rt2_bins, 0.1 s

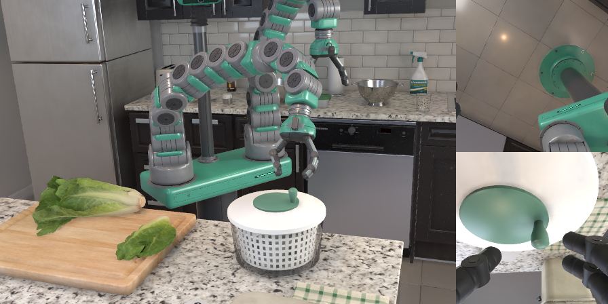R 771 -205 235, 36 -46 -81, 78 62 0, 54, tips 0 -36 145, 12 35 146, -12 35 146. L 436 194 363, 0 0 -100, -42 -91 0, 126, tips 0 75 145, 12 -74 147, -12 -74 147. Camera 1831 -1031 726, -82 49 -31, 53 85 -5

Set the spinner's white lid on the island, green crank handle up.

0 130 127 126 128 128 128 164 128 130 128 128 126 128 128 126 128 128 128 128 128 128 128 0 128 128 128 128 128 128 128 128 128
